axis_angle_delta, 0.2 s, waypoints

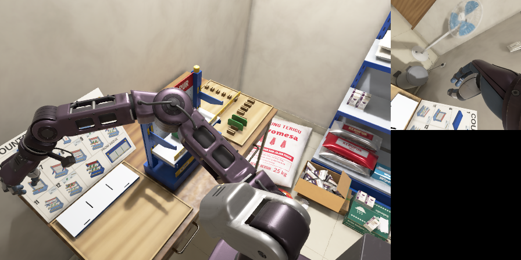R 597 64 318, 28 -1 -96, 23 97 6, 14, tips 12 26 105, 18 53 106, 3 52 105, -10 53 103, -23 54 92. Base. Camera 68 143 873, 36 -60 -72, -85 -52 0

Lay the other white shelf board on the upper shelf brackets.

position: 0.3 -0.9 -0.1; rotation: 0.16 0.23 -0.96 2.1; gripper: 2.0; thumb: 0.0 -0.5 0.0; index: 0.0 0.5 0.0; middle: 0.0 0.5 0.1; ring: 0.0 0.5 -0.1; little: 0.0 0.6 0.0
base: 0.0 0.0 0.0
